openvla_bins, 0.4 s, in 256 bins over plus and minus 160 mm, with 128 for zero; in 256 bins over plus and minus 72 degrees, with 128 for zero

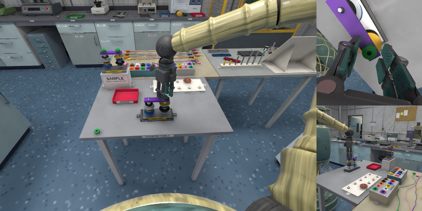R 33 -57 706, 0 73 69, 73 -47 50, 40. Camera 595, 0 -73 -68

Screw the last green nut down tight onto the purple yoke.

82 125 103 128 120 121 92
